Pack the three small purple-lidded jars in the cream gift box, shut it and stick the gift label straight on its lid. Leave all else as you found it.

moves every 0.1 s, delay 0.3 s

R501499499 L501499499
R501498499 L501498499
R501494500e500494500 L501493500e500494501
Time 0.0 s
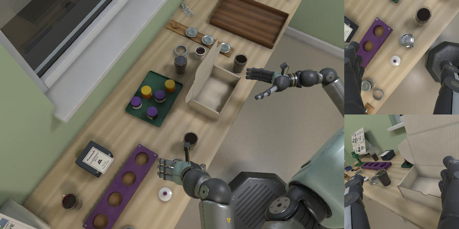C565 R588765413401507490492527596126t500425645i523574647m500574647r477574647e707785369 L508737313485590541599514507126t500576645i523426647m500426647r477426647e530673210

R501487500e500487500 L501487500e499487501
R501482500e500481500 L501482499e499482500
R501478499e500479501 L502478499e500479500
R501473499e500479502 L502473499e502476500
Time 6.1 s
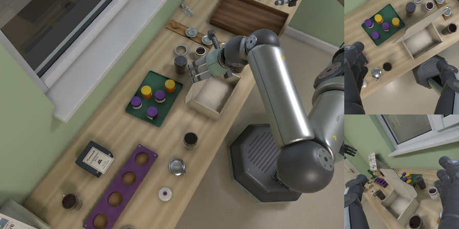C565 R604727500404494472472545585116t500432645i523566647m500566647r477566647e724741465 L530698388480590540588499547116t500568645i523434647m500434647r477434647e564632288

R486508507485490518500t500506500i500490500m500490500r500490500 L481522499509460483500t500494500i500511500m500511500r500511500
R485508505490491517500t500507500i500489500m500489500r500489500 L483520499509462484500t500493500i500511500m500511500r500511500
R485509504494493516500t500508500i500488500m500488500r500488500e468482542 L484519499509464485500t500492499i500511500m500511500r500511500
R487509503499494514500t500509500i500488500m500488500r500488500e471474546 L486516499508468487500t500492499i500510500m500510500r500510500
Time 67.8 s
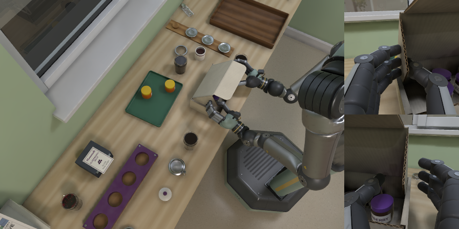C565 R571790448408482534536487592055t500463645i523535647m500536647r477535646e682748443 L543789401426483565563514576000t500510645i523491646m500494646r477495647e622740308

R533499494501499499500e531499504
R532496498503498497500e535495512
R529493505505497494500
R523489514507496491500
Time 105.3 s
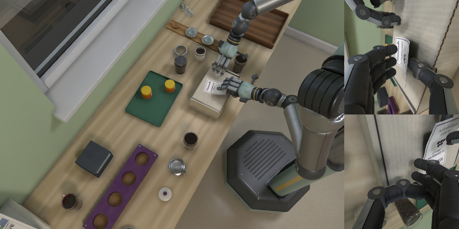C565 R557794453470586459461450423000t500522608i523529646m500524646r477524647e643692489 L562791424424546546544588483016t500518645i523484646m500484647r477484647e622744317

R501505500t500500501
R501502499
Rt500500502m500500501
R501501499t500500502
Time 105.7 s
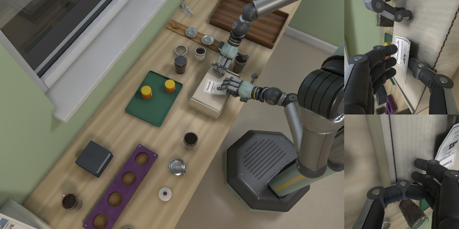C565 R559798455470586459461450423000t500522608i523529646m500524646r477524647e644695488 L562791424424547545544588484016t500518645i523484646m500484647r477484647e623744319

Rt500500501 Lt500498500i500501500m500501500r500501500
Rt500500498m500499501r500499500 Lt500490499i500505500m500510497r500505500
L501499499
Rm500498501r500499500 Lm500510497
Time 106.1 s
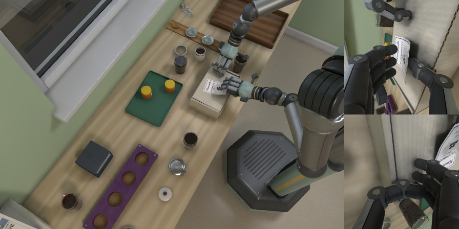C565 R559798455470586459461449423000t500521610i523529646m500525647r477524647e644695488 L562791424424547545544588484016t500518645i523484646m500484647r477484647e623744319

Lm500507498
Rm500498500
Rt500500501m500497499 Lt500496499m500508497
Lt500494498m500509497
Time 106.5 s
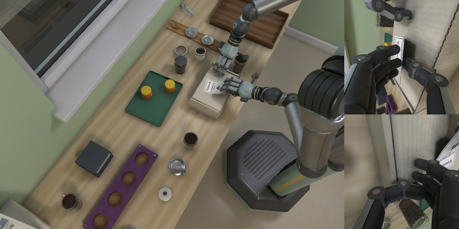C565 R559798455470586459461449423000t500522608i523529646m500525647r477524647e644695488 L562791424424547545544588484000t500510645i523489647m500493644r477489647e623744319

Rt500500501m500497498 Lt500492497m500510496
Rt500500501 Lt500491496m500510495
Rt500500502 Lt500490496m500511494
Rt500500501m500499499 Lt500489495
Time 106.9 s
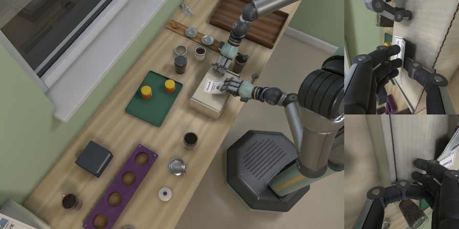C565 R559798455470586459461449423000t500522608i523529646m500524647r477523647e644695488 L562791424424547545544588484000t500510645i523489646m500495644r477489647e623744319

Rt500500499m500500501
Rm500501502
Rm500500502 L498497500
Rm500501501 L496493501499500498500
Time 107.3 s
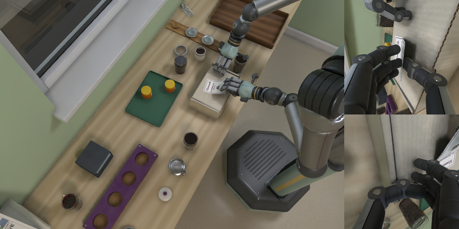C565 R559798455470586459461449423000t500521610i523529646m500523645r477524647e644695488 L562791424424547545544588484000t500508645i523489646m500495644r477489647e623744319

Rm500502501 L493489502499500496500
L491486503499500495500t500500499m500505498
Rt500500501m500502501 L490485503498500495500m500508496
Rm500502501 L490485503498500494500m500510495
